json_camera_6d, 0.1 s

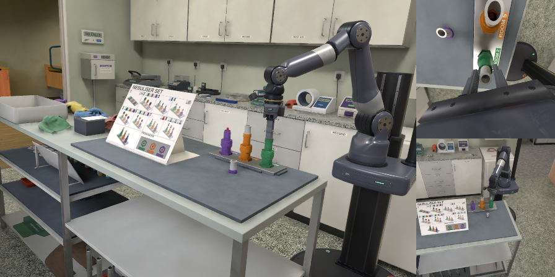R 231 -13 1207, -6 97 25, 32 -22 92, 33. Base. Camera 421, 6 -97 -25
{"arm": {"position": [0.231, -0.013, 1.207], "rotation": [-0.947, -0.131, 0.292, 0.315, -0.220, 0.923], "gripper": 0.033}, "base": [0.000, 0.000, 0.000]}

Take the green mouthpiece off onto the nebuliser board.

{"arm": {"position": [0.232, -0.014, 1.206], "rotation": [-0.947, -0.132, 0.292, 0.315, -0.221, 0.923], "gripper": 0.041}, "base": [0.000, 0.000, 0.000]}
